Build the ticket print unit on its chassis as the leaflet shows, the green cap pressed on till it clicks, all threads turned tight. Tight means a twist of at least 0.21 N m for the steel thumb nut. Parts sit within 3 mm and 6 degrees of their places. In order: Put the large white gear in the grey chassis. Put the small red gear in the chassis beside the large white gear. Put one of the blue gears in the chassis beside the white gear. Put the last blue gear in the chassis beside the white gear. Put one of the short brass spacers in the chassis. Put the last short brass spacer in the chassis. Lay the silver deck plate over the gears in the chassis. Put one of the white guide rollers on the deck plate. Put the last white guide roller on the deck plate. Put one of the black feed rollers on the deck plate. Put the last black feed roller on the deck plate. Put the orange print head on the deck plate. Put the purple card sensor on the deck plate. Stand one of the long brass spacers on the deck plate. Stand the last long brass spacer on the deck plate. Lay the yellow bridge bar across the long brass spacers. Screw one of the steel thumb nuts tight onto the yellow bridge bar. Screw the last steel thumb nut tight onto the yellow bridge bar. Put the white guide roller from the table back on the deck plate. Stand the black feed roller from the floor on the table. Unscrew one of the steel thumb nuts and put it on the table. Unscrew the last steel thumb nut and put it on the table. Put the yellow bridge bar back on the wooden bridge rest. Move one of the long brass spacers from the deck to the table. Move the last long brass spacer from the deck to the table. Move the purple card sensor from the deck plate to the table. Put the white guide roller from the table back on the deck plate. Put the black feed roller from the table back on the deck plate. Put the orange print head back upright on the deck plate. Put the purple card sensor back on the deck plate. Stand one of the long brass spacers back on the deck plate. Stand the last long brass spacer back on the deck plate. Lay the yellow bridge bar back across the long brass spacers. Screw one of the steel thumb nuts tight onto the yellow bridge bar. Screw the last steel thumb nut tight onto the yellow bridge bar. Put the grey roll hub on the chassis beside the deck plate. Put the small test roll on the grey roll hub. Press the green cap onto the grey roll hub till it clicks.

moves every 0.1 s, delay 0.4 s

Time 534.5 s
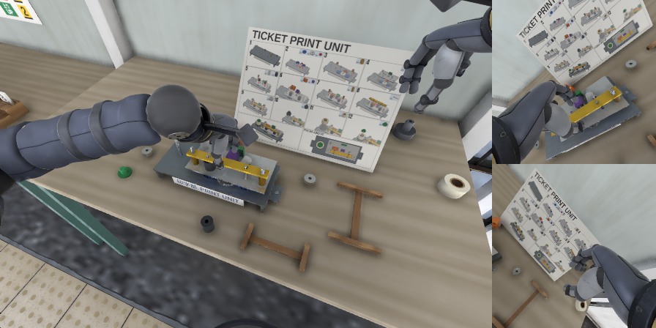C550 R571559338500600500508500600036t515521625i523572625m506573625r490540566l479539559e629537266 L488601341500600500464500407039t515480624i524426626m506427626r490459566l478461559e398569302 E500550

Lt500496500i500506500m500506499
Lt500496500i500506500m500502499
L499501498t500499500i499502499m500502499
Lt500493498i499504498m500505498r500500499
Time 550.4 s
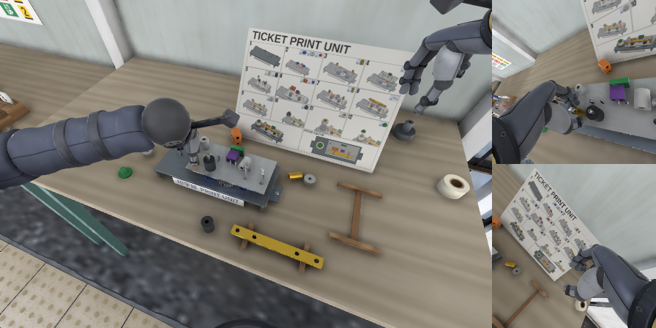C550 R571560338500600500508500600036t515521625i523572625m506573625r490540566l479539559e629537266 L467609348500600500521500402022t515471625i524434625m506434625r490460566l479461559e392568299 E500550

Lt500498499i500501499m500501499
Lt500492497i499503498m500503498r500500499l500500499
Lt501485495i498506498m500506497r500500497l500500497
Lt502482494i498508498m500508497
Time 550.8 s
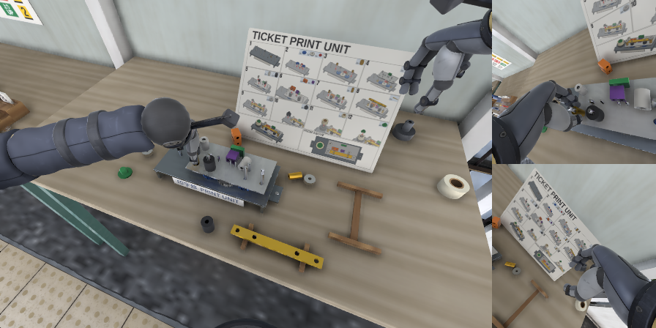C550 R571560338500600500508500600036t515521625i523572625m506573625r490540566l479539559e629537266 L467608348500600500521500402013t515467625i524439626m506439626r490460566l479461559e392568298 E500550

Lm500508496r500500497l501499497
Li499509497m499509496r500500497l501499498
Ll501499498
Lr500500497l500500498
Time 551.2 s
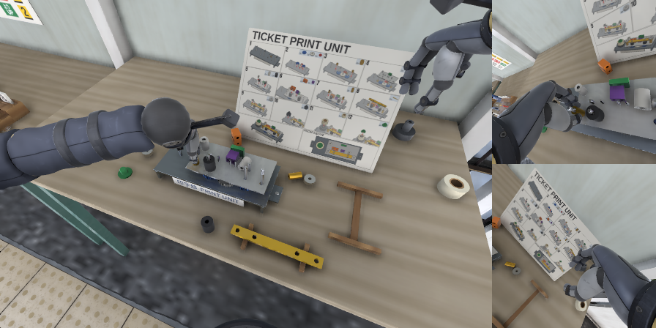C550 R571560338500600500508500600036t515521625i523572625m506573625r490540566l479539559e629537266 L467609348500600500521500402010t515465624i524440625m506439625r490460564l479461557e392568298 E500550

hold
Lr500499497l500500498
hold
hold
